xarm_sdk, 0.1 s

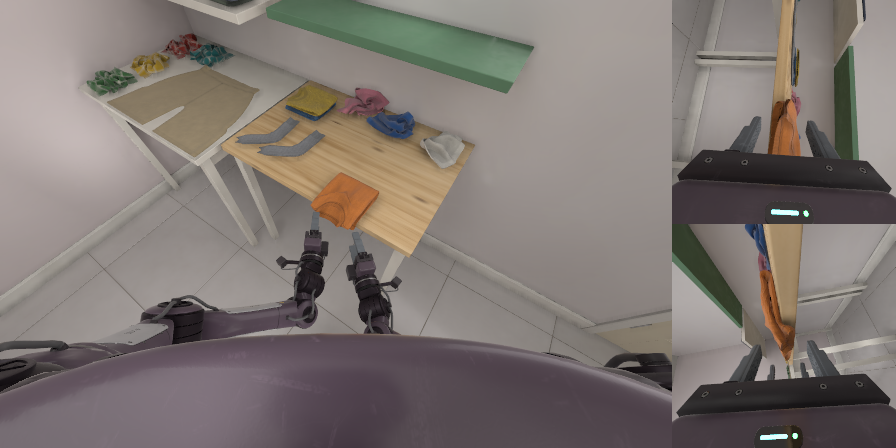R 472 -57 6, 98 20 -7, -9 7 -99, 64. L 544 64 7, 99 -4 -9, 9 -7 99, 64. Base. Head 0 58. Camera 123 0 680, 53 0 -85, 0 -100 0
right.set_servo_cartesian([472.4, -57.3, 5.8, -94.3, 4.7, -78.5])
right.set_gripper_position(498)
left.set_servo_cartesian([544.1, 63.6, 7.3, 95.4, -3.6, 87.4])
left.set_gripper_position(496)
base.move(0.0, 0.0, 0.0)
head.move(-0.1, 58.0)

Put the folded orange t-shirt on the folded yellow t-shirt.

right.set_servo_cartesian([473.2, -57.3, 2.1, -94.2, 4.4, -78.6])
left.set_servo_cartesian([544.1, 64.3, 3.4, 95.3, -3.1, 87.4])
base.move(0.0, 0.1, 0.0)
